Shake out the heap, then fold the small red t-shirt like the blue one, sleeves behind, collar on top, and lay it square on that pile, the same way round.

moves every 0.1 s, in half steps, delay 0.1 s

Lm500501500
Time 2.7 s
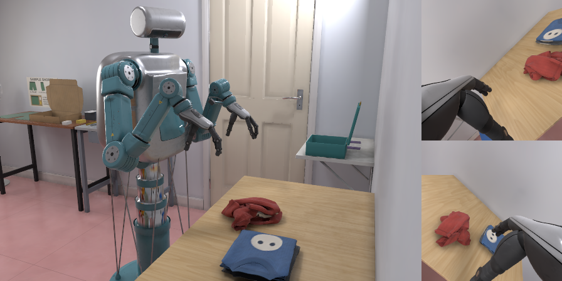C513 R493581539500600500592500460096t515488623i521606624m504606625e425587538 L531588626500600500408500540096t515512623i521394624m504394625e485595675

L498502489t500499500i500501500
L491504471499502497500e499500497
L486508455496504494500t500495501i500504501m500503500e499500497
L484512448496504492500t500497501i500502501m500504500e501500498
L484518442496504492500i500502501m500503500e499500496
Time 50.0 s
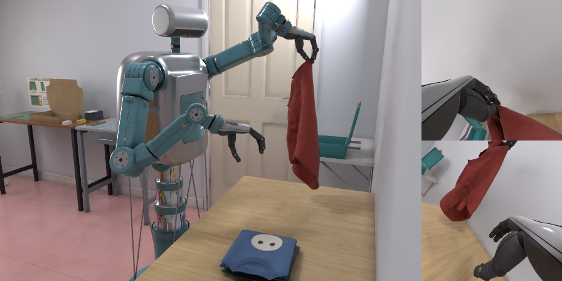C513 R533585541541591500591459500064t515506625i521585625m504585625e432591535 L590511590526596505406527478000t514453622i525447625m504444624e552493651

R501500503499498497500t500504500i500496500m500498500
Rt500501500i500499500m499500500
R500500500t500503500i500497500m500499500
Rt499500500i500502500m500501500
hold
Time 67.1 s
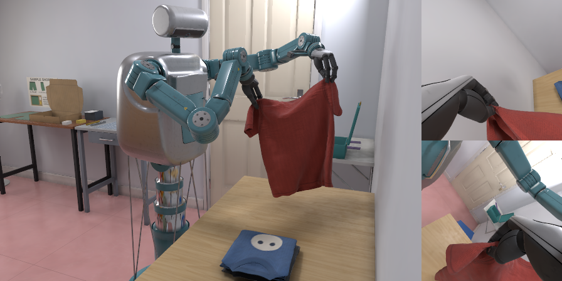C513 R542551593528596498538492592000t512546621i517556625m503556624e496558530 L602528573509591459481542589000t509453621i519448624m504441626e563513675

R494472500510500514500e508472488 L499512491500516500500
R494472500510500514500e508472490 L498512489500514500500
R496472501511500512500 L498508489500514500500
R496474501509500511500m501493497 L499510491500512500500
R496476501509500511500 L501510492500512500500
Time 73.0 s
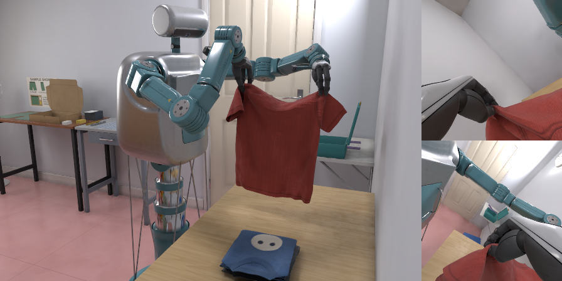C513 R526535570505599516558485580000t511548621i522553625m503557625e482548510 L589535543497586449506551586000t508453621i519448624m504441626e557521646

R476502454498510499500e445490462 L475502455494498500500
R475502455498510499500 L475502455494498500500
R475502455498510499500 L477504456
R477502456498512499500 L477504456496500501500e476492464
R479502457498512499500i498482491 L476502458494498500500e481490470
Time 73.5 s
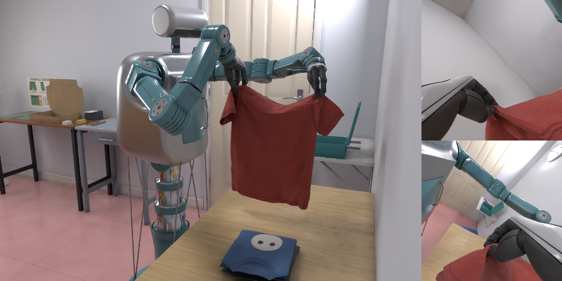C513 R520536558507599513565485575000t511548621i522553625m503557625e468547502 L583536531498583445504555583000t508453621i519448624m504441626e552522637

R478502459498510499500 L478502461494498500500e481492470
R479502461497510501500 L479502461494498500500e478494467
R481502464497508501500t508521490 L483504464496498501500e476496466
R484502467498508499500 L482502466496498501500e474498466
R484502471498508499500 L483500469496498501500e470500464
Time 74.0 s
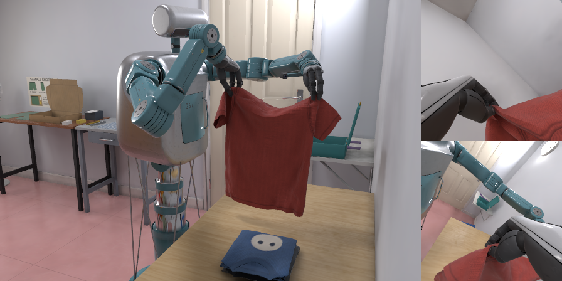C513 R515536548509599511571486569000t509548621i519554625m503557626e458547498 L578537521498581441503559581000t508453621i519448624m504441626e546520629

R486502474498508499500 L486500474496500501500
R487500476498506499500 L489502477
R492500487 L494502487498500499500
L496500494
hold
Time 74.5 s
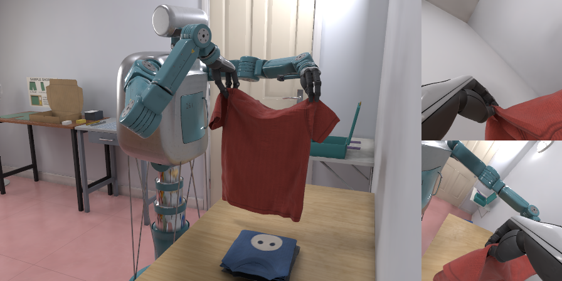C513 R512536542510599509574487565000t509548621i519554625m502558626e452547497 L574537515498579439503561579000t508453621i519448624m504441626e539520622

hold
L500500500
hold
hold
hold
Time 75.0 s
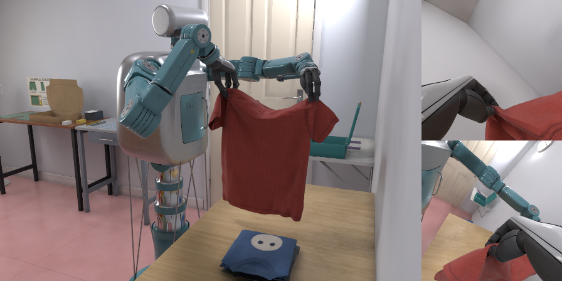C513 R512536542510599509574487565000t509548621i519554625m502558626e452547497 L575537515498579439503561579000t508453621i519448624m504441626e539520622

R501502498 L500502500
R501514498e491506495 L500516500e508522503
R503530499e482514490 L501534498501500503500e517550506
R503546499e481526487 L503550499e525576508
R503554499e480534489 L503556499e523586508
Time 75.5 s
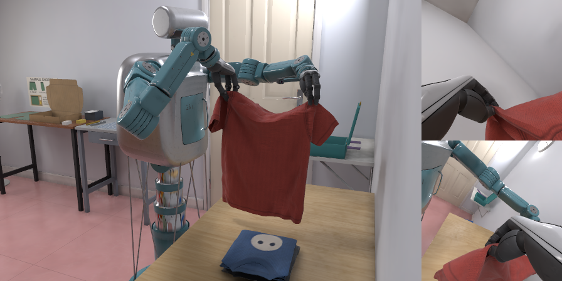C513 R512541542510599509574487565000t509548621i519554625m502558626e450550496 L574542515498579439502561579000t508453621i519448624m504441626e542529623

R500550500e486534491 L503548499e519580506
R497544501e491534490 L500542500e516578503
R500538500e495532490 L499538502e515578501
R500530500e499526489 L501528503e511572498
R497512501e498510493 L499510502499500497500e502544494
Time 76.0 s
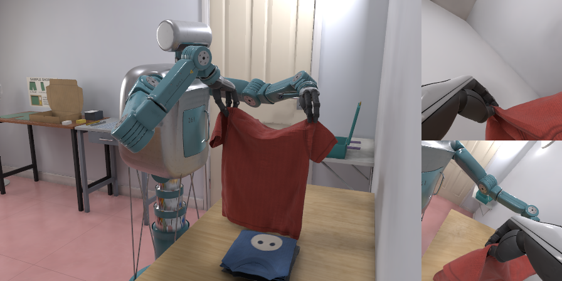C513 R513553542510599509574487565000t509548621i519554625m502558626e448558493 L575554515497579439502561579000t508453621i519448624m504441626e546550624

hold
hold
hold
hold
hold
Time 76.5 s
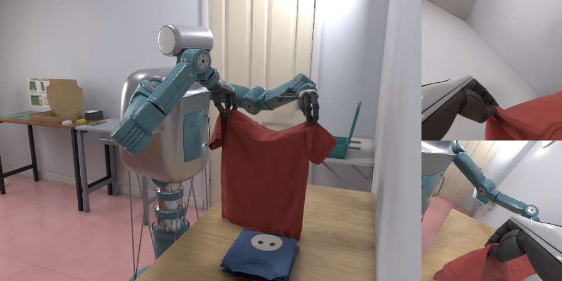C513 R512554542510599509574487565000t509548621i519554625m502558626e447558493 L575554516498579439503561579000t508453621i519448624m504441626e546551624

hold
hold
hold
L500500500
hold
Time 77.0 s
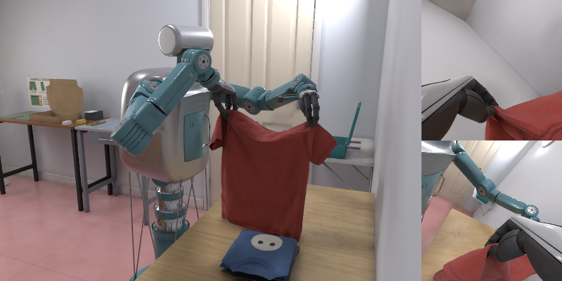C513 R512554542510599509574487565000t509548621i519554625m502558626e447558493 L575554515498579439503561579000t508453621i519448624m504441626e546551624

hold
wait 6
R505502510 L506502508
R508504520 L509504518502498501500
R512508527497500501500 L512506527e523518527
R514508528 L513508530e529514533
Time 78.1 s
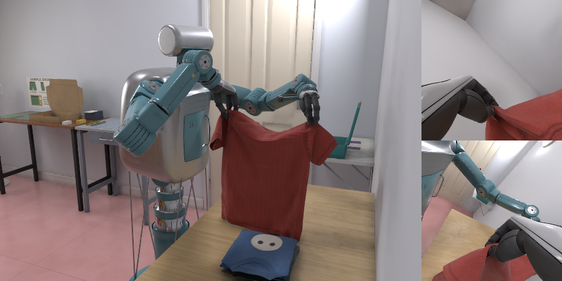C513 R514555545509599508575487565000t509548621i519554625m502558626e451558493 L576555519499580440502560580000t508453621i519448624m504441626e548554627

R515510530497500503500 L513510530502500501500e528508535
R515510530 L515512530e526506534
R514512532497500501500 L514512532502500501500e526506536
R514514534497500503500 L514514532502498501500e527506539
R515516535 L514516532504498501500e525504538
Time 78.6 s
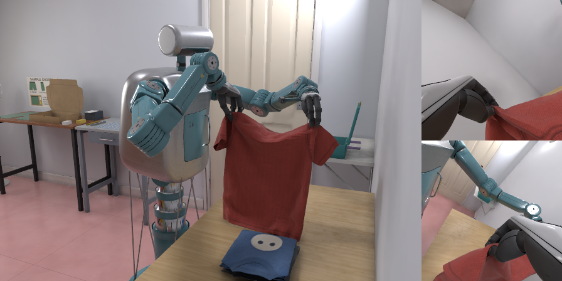C513 R517558554507600506575491566000t509548621i519554625m502558626e460559495 L580558527499581441501559581000t508453621i519448624m504441626e555556637

R516518533499502502500 L516518533e520508534
R516522533499502502500 L515520535504500501500
R515524535497502503500 L514524534504500499500
R515526537 L515528535504498499500
R517530537497502503500 L515530535504498499500
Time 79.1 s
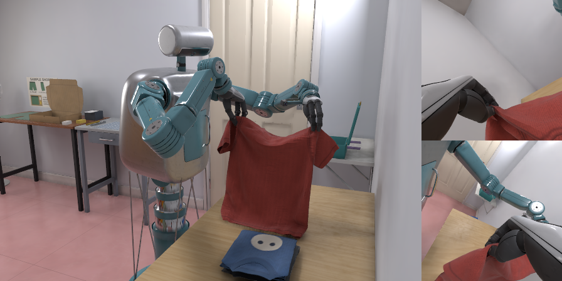C513 R521564563505600504576494565000t509548621i519554625m502558626e470561498 L584564536500583444500556583000t508453621i519448624m504441626e559560645

R517534536 L515534535504498501500
R515534535497502503500 L515534535504500501500
R515536537497502503500 L517538536504498499500
R517538537497502503500 L515538535504498499500
R517542537497500503500 L515542535506498500500
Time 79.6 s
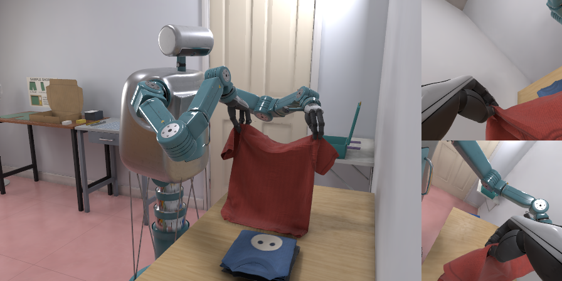C513 R525573572501600501577498564000t509548621i519554625m502558626e478566503 L588573545501585447498553585000t508453621i519448624m504441626e560565653

R517542536497502503500 L515542535
R517544536497502503500 L515544535504498499500
R517544537 L517544536506498502500
R517544537497502503500 L517542536
R517542537 L515542537504500499500
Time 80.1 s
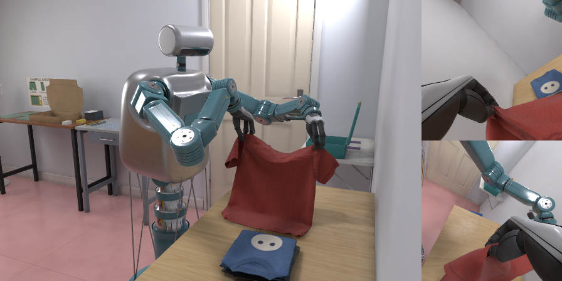C513 R530585582498600498578502563000t509548621i519554625m502558626e485572510 L592585555501587451497549587000t508453621i519448624m504441626e560571661

R516542539497502503500 L517542537506498500500
R516540539497502503500 L517540537506498500500
R517540537499502504500 L517538537504498499500
R519538538499502504500 L517538537504498499500
R518538540 L517538537506498500500
